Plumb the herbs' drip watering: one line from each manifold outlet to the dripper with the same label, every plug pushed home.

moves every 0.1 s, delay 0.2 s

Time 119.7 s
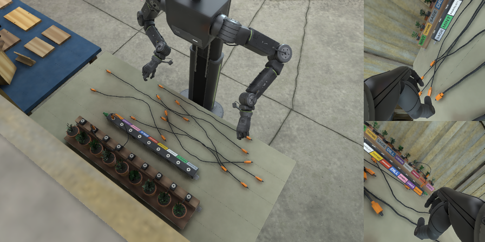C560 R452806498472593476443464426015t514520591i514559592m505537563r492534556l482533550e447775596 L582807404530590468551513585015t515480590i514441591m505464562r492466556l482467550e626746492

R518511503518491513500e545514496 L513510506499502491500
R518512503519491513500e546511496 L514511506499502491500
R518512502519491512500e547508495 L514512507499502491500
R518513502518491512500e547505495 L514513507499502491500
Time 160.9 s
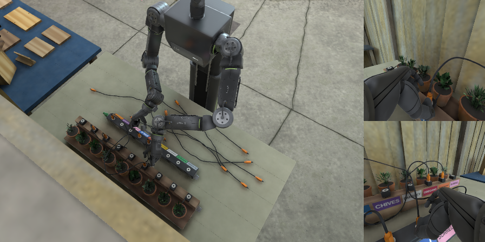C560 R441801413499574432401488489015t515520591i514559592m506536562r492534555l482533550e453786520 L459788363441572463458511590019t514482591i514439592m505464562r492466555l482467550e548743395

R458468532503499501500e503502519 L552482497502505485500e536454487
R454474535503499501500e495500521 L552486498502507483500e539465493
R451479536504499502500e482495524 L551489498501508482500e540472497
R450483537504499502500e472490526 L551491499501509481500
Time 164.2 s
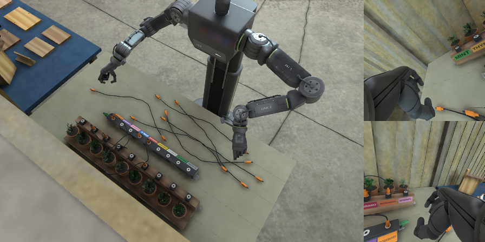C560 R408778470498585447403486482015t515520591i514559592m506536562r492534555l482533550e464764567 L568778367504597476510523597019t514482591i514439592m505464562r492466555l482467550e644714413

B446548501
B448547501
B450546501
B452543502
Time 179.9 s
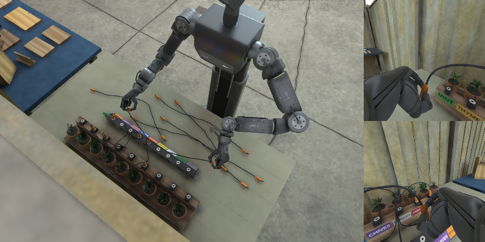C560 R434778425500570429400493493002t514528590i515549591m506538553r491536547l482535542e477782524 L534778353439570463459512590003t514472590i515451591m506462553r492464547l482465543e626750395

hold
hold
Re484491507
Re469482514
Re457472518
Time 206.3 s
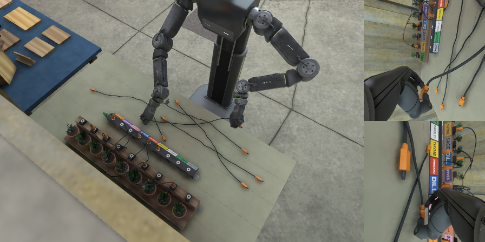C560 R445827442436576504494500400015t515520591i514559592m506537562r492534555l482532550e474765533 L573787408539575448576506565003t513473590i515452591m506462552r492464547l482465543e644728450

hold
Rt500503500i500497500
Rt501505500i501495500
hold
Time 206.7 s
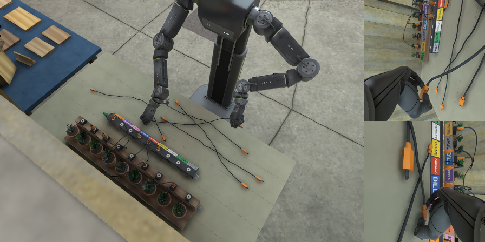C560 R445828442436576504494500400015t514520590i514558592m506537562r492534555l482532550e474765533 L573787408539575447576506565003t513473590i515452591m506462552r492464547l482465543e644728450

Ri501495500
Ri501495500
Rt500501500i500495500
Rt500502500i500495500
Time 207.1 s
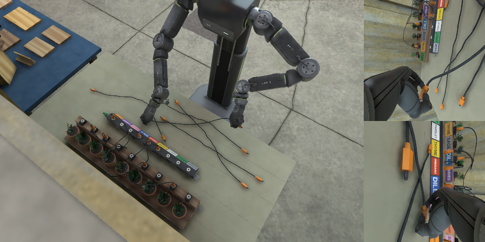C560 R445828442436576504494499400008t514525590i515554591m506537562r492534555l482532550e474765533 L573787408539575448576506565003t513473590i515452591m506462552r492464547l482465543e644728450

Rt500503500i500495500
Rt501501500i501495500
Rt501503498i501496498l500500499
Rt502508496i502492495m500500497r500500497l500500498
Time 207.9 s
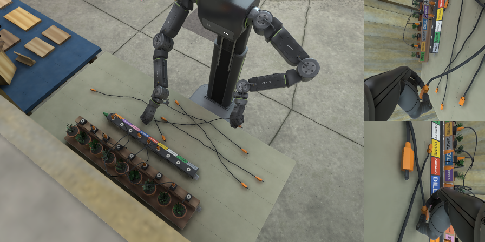C560 R445828442436577504494500400003t514527589i515549590m506537559r492534553l482532548e474765533 L573787408539575447576506565003t513473590i515452591m506462552r492464547l482465543e644728450

R501496502m500500497r500500498l500500498 L498498503
R501489503t502512494m500500497r500500498l500500498 L495497504
R502479506499501499500 L491496507501500501500
R503469510498502498500t501508496i500492496m500500498r500500498l500500498 L488494510501499502500
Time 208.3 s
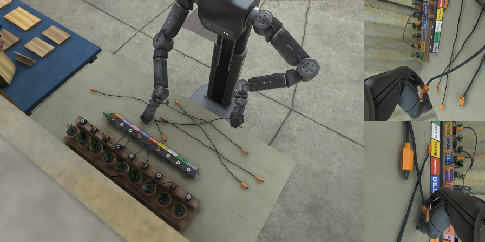C560 R445827442436576504494500400002t514528590i516549591m506537556r492534551l482533546e474765533 L573787408539575448576506565003t513473590i515452591m506462552r492464547l482465543e644728450

R502463516494505494500t501504498i500495498m500501498r500501498l500501498e478497524 L486493512503497507500
R500461520490509490500t501506497i500494497e477498529 L485492512505495513500
R498463524486511487500t501508496i501493497e479500533 L486492511507494517500
R497465525485512486500t501510495i501492496r500501499l500501499 L486492511508493518500
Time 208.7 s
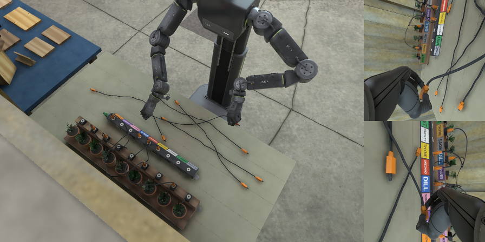C560 R446816446440580502489494401003t515527590i515549591m506538553r492535548l482534544e467764541 L568785411535580451573509568003t513473590i515452591m506462552r492464547l482465543e642729449

R497468526485512486500t501511494i502491495 L487493510508493518500
R496471526485513485500t501512494i502490495 L488494510508493518500
R495473527485513485500t501513493i502489494r499501499 L489494509508493518500
R495474527484513486500t501514493i502488494 L489494509507493519500
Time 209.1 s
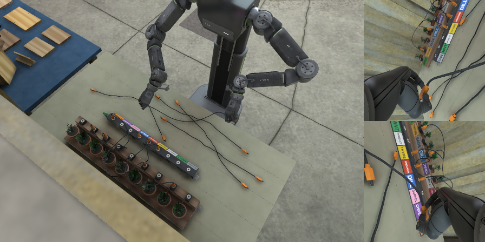C560 R445805454454589495473480406003t515527590i516548591m506538553r492536547l482535543e462765553 L563783415521590462564517575003t513473590i515452591m506462552r492464547l482465543e643728449

R495475527485512486500t502514493 L489494509507492519500e502495500
R495475527485512486500 L489494509508492519500e500496500
R494476528485512486500 L489494509508493518500
R494477528485512486500 L489494509508493518500
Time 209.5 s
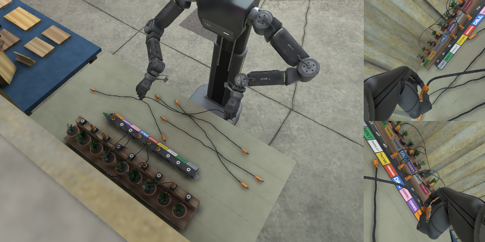C560 R444797462468593484455470416002t514528590i516548591m506538553r491536547l482535543e460766565 L559782418503596471553523582003t513473590i515452591m506462552r492464547l482465543e644727450

R494477529485512486500 L489494510507493518500
R494477530485512486500e498496533 L489495510507493518500
R494476531485513486500e498494534 L488495510508493518500
R494477532485512486500 L488495510508493518500
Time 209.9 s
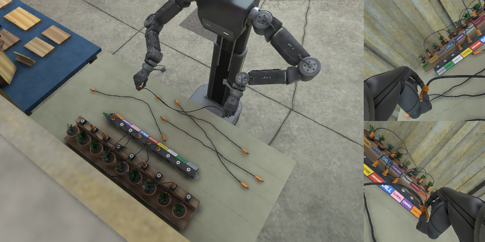C560 R443789471481594470439465429002t514528590i516548591m506538553r491536547l482535543e459766576 L554780421485597479541525588003t513473590i515452591m506462552r492464547l482465543e645727450

R495478530487511488500 L489495510507494517500
R496481527489509490500 L490495509506494514500
R497485521492507492500 L492496507504496511500
R497489516494505494500 L494497505503497508500
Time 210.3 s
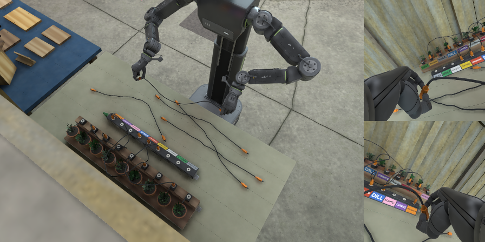C560 R441781481490590457425465444002t515528590i516548592m506538553r491536547l482535543e459763588 L550779424467593486529524593003t513473590i515452591m506462552r492464547l482465543e645727451

R498493510496503497500t502509496i501491495
Rt501505498i500494497 L499499502
hold
hold
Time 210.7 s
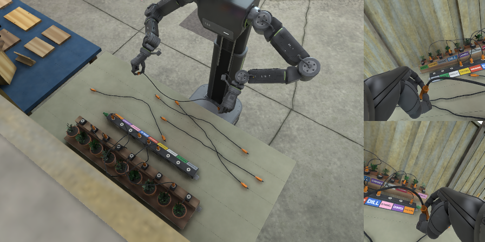C560 R440778485492588452421466450002t515528590i515548592m506538553r491536547l482535543e459762592 L548778425461591487524524594003t513473590i515452591m506462552r492464547l482465543e645728451

hold
hold
hold
L501500501
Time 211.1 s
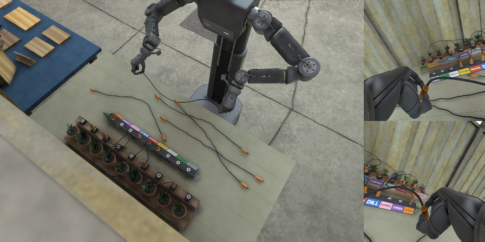C560 R440778485492588452421466450003t515527590i515548592m506538553r491536547l482535543e459762593 L548778425461591487525524594003t513473590i515452591m506462552r492464547l482465543e645728451

hold
hold
B502502500
B507507500
B514515500
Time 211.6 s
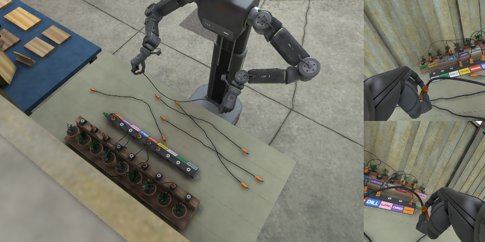C560 R440778485492588453421466450003t515527590i515548592m506538553r491536547l482535543e459762592 L548778425461591487525524594003t513473590i515452591m506462552r492464547l482465543e645728450

B522523500
B529531501
B536538501
B540543501
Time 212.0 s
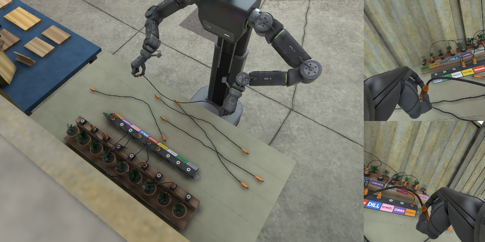C560 R442778476492587452421465450003t515527590i515548592m506538553r491536547l482535543e461762580 L549778417461591487525524594003t513473590i515452591m506462552r492464547l482465543e647728439

B544547500
B547549500
B548551500
B548551501
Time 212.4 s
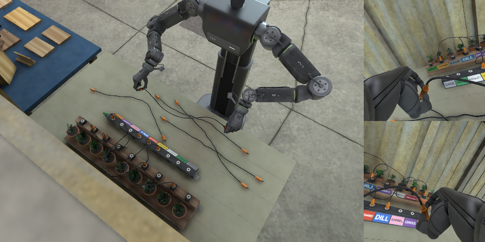C560 R447778451492588452421466450003t515527590i515548592m506538553r491536547l482535543e466762554 L554778391461591487524524594003t513473590i515452591m506462552r492464547l482465543e652728413

B547550501
B544546501
B540542501
B535537501
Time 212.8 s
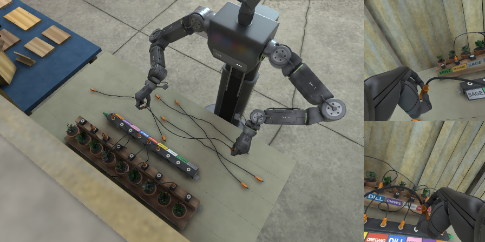C560 R452778422492588453421466449003t515527590i515548592m506538553r491536547l482535543e471762527 L560778362461591487524524594003t513473590i515452591m506462552r492464547l482465543e658728386

B529531500
B522524500
B515516500
hold
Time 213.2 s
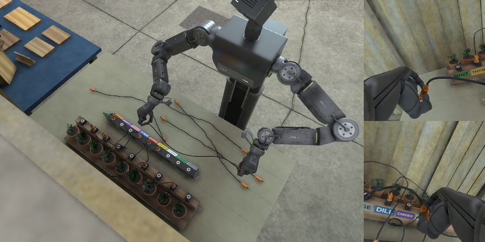C560 R456778401492588453421466449003t515527590i515548592m506538553r491536547l482535543e475762509 L564778342461591487524524594003t513473590i515452591m506462552r492464547l482465543e662728368

hold
hold
hold
hold
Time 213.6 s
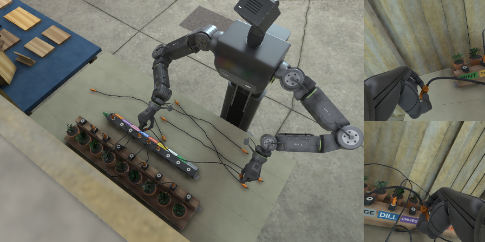C560 R457778398492588452421466449003t515527590i515548592m506538553r491536547l482535543e475762506 L565778339461591487524524594003t513473590i515452591m506462552r492464547l482465543e662728365

hold
hold
L501499501
hold
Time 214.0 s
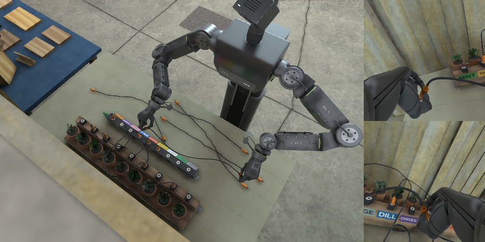C560 R457778398492588453421466449003t515527590i515548592m506538553r491536547l482535543e475762506 L565778339461591487524524594003t513473590i515452591m506462552r492464547l482465543e662728365

hold
hold
hold
hold
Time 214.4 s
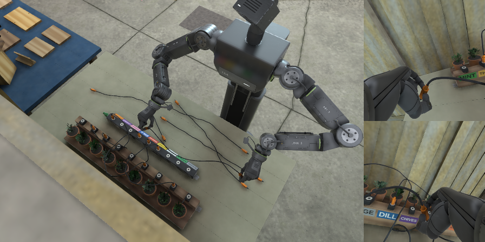C560 R457778398492588452421466449003t515527590i515548592m506538553r491536547l482535543e475762506 L565778339461591487524524594003t513473590i515452591m506462552r492464547l482465543e662728365

hold
R503500493498502498500t501508496i502493496 L489500500501499503500t500493497i502507496m500500501
R506501483495504496500t501511495i502490495 L476501500503497507500t500490495i502510494
R510503470491508493500i502490494 L459505501505495512500t501489495
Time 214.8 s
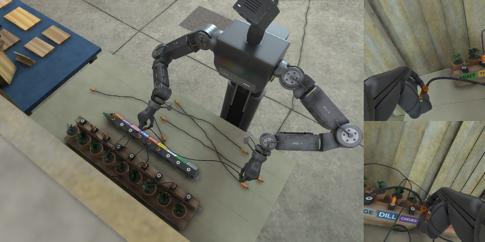C560 R457778398492587452421466450003t515527590i515548592m506538553r491536547l482535543e475762506 L564778339461591487524524594003t513473590i516452591m506462552r492464547l482465543e662729365

R512505461488510490500t501512494i501489494 L448508504507494516500i501511494
R514506457486512488500 L443512509508493519500t502488494i502512493
R515506457485513487500t502514493i501487492 L444515515509492520500t503485493i501513492e455540495
R515507459484513487500t504516492i497486491 L448519521509491520500t504484491e457541501
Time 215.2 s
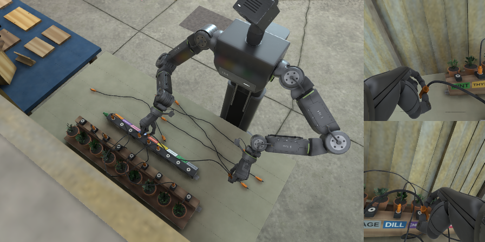C560 R461780386496582443413469462001t513528590i521547591m506538553r491536547l482535543e483772493 L548780340447584491514520597001t511472590i521453591m506462553r492464547l482465543e650739361

R515507460484514488500t505517490i497485489 L451521525509492521500t506482490i500515489e458542508
R515509459484514488500t506519488i502481486 L454524529509492521500t507480488i503519485e461545515
R515511458485514488500t505521486i504480484e535512457 L455527532509492521500t507478487i504521483e462546521
R515514457485513487500t505522486i504479483e526505459 L456532533509492520500e461546526
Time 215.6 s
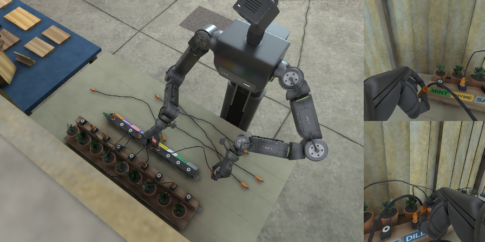C560 R465782371497571429404478482001t514529590i516548592m506538553r491536547l482535543e495780478 L530787347429571493501510599002t510471590i516452592m506462553r492464547l482465543e635753363

R515515458486512488500e516498462 L457535532508492518500e461543530
R513517462489509491500e507493467 L463536528506494514500e465535530
R511517468493506495500e501491472 L469535523504496509500e470527526
R508516477e496491479 L478531515
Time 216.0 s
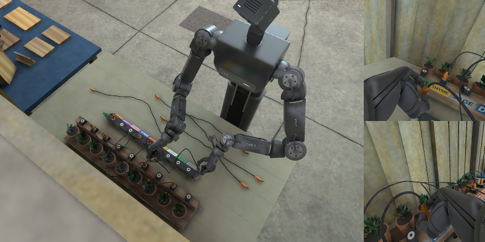C560 R470787356495559419400490499001t516529589i515548592m506538553r491536547l482535543e502781465 L515798358417555492491500600001t510471590i516452592m506462553r492464547l482465543e622768372

R506515484498501499500e497493485 L485527510e484515518
R504512491 L492520505e491512516
R503509495t502520488i505480485 L496514503t507480488i504520484e496510514
Rt501516492i503484489m500500499l500501500 L499507501t506484492i503516488m500500499l500500499
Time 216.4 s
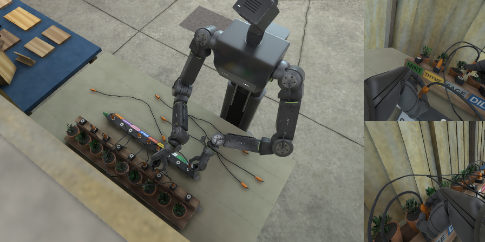C560 R472793348494556417400492502001t516529589i515548592m506538553r491536547l482535543e502778459 L508808361415552492489497599001t510471590i516452592m506462553r492464547l482465543e616774379

Rt501511495i503488492r500501499l500501499 Lt506489495i502512492r499499499
R500500501t500510496i502489493 Lt505490496i502511493
hold
Rt501511495l500499501
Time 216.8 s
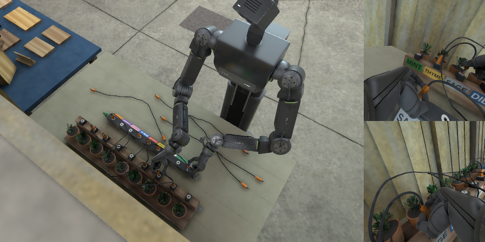C560 R473794348494556417400492501002t516528590i516548592m506538552r491537546l481536542e502778459 L508810362415552492489498599002t513472590i515452592m506462552r491463546l481465542e616775381

hold
hold
hold
hold
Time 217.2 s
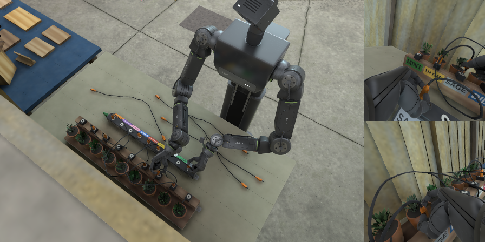C560 R473794348494556417400492501001t514528590i521547592m506538552r491537546l481535543e502778459 L508810362415552492489498599003t514472591i515452592m506462552r491463546l481465542e616775381

R501500501502500495500 L500500501499500502500r500500501l501500501
R501501501503500490500t504511495i497489493m500500501r500499501 L500501501498500503500e502506509
R501502501504499487500e490494495 L500502501497500504500e502508512
R501502501504499486500e485491496 L500503501497500504500
R501503501505499485500 L500503501497500505500e502508513
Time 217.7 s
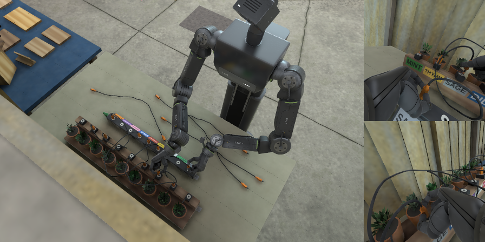C560 R473795348500558419400501501002t514528590i518548592m506538553r491536547l481535543e501778458 L508810362414549491489499599003t514472591i515452592m506462552r491463547l482465543e616777383

R500503501505500485500t504514493i501487491 L500502501497500505500
R500503501504500488500t503513493i501488492 L501502501497500504500e502508514
R501503501503500492500t503511494i501489493 L501502500e501507512
R501504501t501511495i502490494 L501504500e500506512
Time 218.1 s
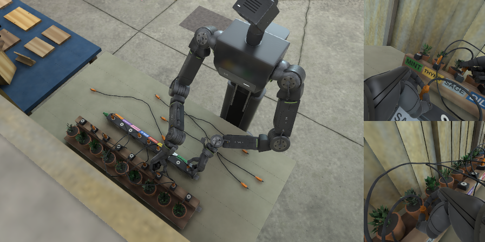C560 R473796348510562422402518501002t517528590i516548592m506538553r491536547l481535543e497775457 L507811361411545490489502599003t514472591i515452592m506462552r491463547l482465543e617779387

R501505501 L500504500e499506511
R501505501 L501505501e499505510
R501506501 L501504501t501488494i503512492m500500501e499504509
R500505500 L501505501500500497500t501485492i503514490e498502505
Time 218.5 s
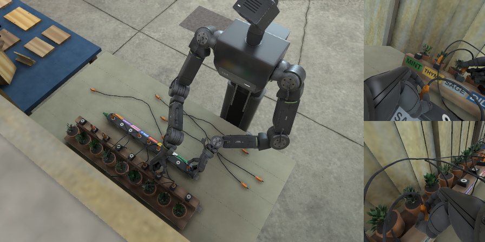C560 R473798348512563423402521502002t517528590i516548591m506538553r491536547l481535543e498775456 L507812361411544489489503599003t514472591i515452592m506462552r491463547l482465543e617781391

R500506500 L501505501501500494500t502483491i504516489
Rt499514493i502488493 L501505501501500492500t503481489i504517486
Rt499516492i503486491 L501506501502500493500t503479488i504519485
Rt499518490i503484489 L502505501501500495500t503477486i505521483
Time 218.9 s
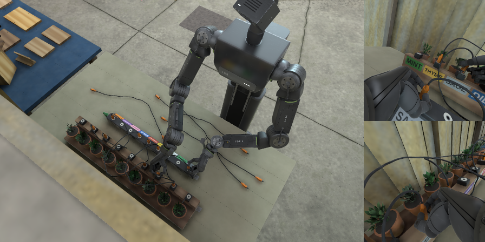C560 R473799348512562423402521501002t519528590i516548591m506538553r491536547l481535543e498775456 L507813361413549490490503599002t514472590i515452591m506462553r491463547l482465543e617781391

Rt499519489i504482488
Rt499521487i505481485
Rt499522487i505480485
hold
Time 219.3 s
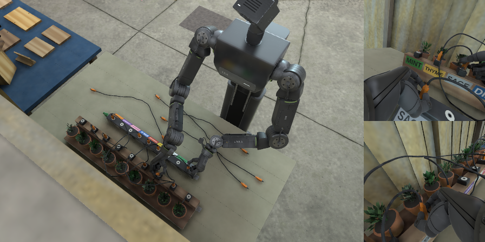C560 R473799348512563423402521502001t519529589i515548591m506538553r491536547l481535543e498775456 L507814362416553490490503599002t514472591i516452592m506462553r491463547l482465542e616781391

hold
L502503500
hold
hold
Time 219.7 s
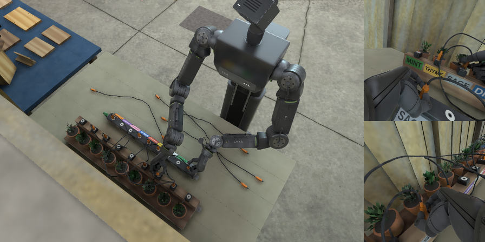C560 R473799348512563423402521501001t520530590i515548591m506538553r491536547l481535543e498775456 L507814362416553490490503599002t514472591i516452592m506462553r491463547l482465542e616781391

R503502501504500502500 L503503500501499496500
R504503502508500503500 L503504500501499492500
R505505502511500505500t498521487i505479484 L503506500499499490500
R505507502511500506500 L503507500498500490500
